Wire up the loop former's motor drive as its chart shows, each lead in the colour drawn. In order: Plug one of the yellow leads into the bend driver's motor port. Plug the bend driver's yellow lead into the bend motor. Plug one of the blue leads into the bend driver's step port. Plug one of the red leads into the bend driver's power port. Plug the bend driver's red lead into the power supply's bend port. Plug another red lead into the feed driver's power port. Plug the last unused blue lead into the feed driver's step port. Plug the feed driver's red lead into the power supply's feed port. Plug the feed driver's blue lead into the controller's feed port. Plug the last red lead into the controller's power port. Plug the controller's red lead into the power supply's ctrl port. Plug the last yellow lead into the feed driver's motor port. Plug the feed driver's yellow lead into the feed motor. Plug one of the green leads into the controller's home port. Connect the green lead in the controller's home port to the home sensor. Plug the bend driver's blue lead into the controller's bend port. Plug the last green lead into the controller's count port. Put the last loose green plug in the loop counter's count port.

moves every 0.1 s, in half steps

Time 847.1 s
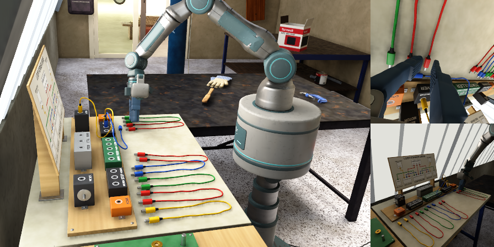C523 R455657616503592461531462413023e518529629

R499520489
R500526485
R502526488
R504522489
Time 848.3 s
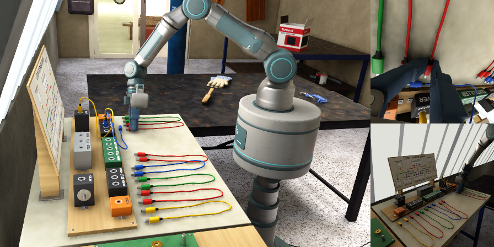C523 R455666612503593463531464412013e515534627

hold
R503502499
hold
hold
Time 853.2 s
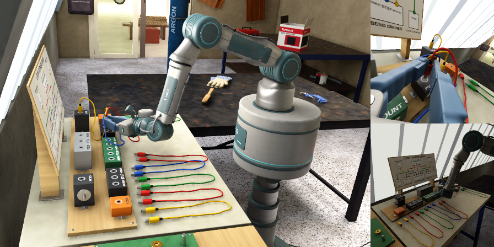C523 R431645587417510555556501583011e518551569

R497510507
R497504507
R499502506
R501506504
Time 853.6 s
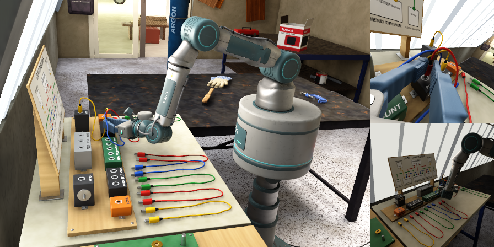C523 R430647588417510555556501583011e517553569

R501508502
hold
R501502502
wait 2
R501508502
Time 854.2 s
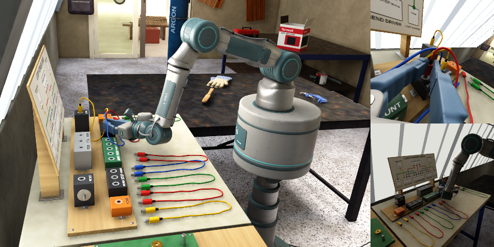C523 R430648588417510555556501583011e516554569

R501514502
R501516502
R501518502
R501520502
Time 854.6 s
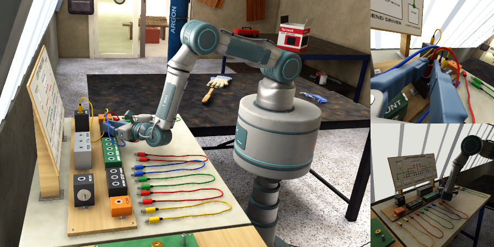C523 R430649588417509555556501583011e516556568

R500518503
hold
hold
R500508503
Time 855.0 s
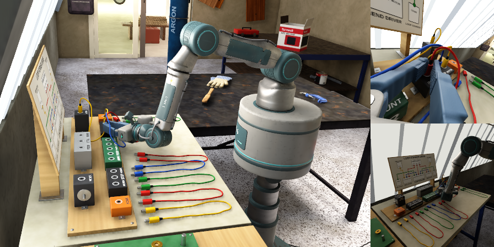C523 R430650588417509555556501583011e515557568

R500502503
R502498503
R502496503
R502494503
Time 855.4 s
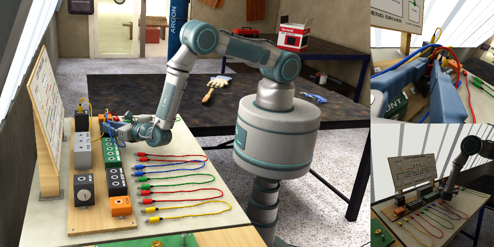C523 R430650588417510555556501583011e516555568

hold
hold
R501502502
R502510503
